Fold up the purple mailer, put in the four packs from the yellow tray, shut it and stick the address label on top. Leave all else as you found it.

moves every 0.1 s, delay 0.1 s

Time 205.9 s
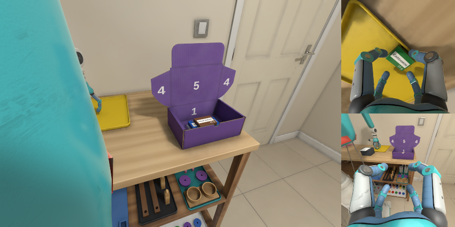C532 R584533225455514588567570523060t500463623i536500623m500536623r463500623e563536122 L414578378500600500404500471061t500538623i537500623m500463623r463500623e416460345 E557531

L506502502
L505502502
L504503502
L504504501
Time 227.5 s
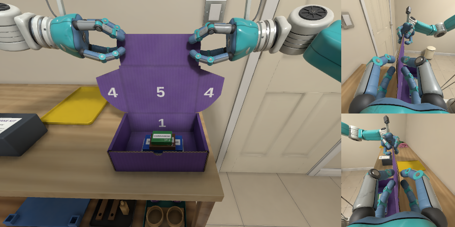C536 R516515339402514513519569570022t500481623i516500623m500516623r483500623e599526268 L474515338598514515521431431020t500516623i517500623m500483623r482500623e386509267 E500536

Rt500505500i494500500m500495500r505500500 Lt500495500i495500500m500505500r504500500
Rt500506500i494500500m500494500r505500500 Lt500495500i495500500m500505500r505500500
Rt500505500i494500500m500495500r505500500 Lt500495500i495500500m500505500r505500500
Rt500505500i494500500m500494500r505500500 Lt500495500i494500500m500505500r505500500
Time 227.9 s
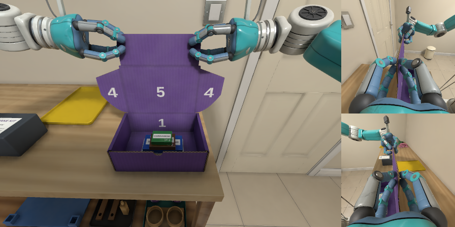C536 R516515339402514513519569570011t500487623i510500624m500511623r487500623e599526268 L474516338598514515521431431009t500510623i512500624m500488623r487500623e386509267 E500536

Rt500500499i498500499m500494499r500500499 Lt500500499i499500499m500501499r505500500
Rt500507496i490500494m500491495r509500495 Li500500499m500500499r505500500
Rt500517489i475500481m500476482r524500483 Lt500492496i489500494m500510495r508500496
Rt500526481i464500467m500466468r535500470 Lt500480489i473500483m500526484r522500484
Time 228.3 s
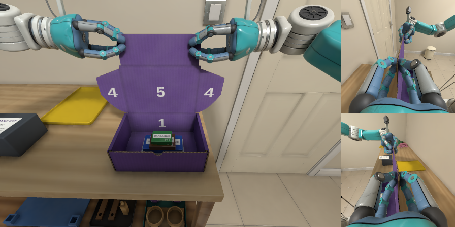C536 R517515339402514513519569570006t500489623i508500624m500508624r489500623e599526268 L474516338598514515521431431007t500510624i511500624m500489624r491500624e386509267 E500536

Rt500527479i463500463m500464464r536500467 Lt500473481i462500468m500537469r533500469
Rm500465465r536500467 Lt500472477i461500463m500538464r536500464
Rt500525481 Li462500464
Ri464500465 Lt500473478
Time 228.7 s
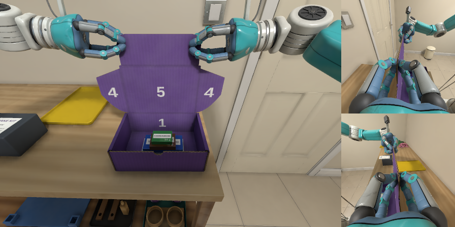C536 R516515339402514513519569570001t500492622i506500623m500506623r491500622e599526268 L474516338598514515521431431000t500506623i508500623m500492623r492500623e386509267 E500536

Rt500524481 Lr535500466
hold
hold
R501499495508500498500 L499499495508500502500
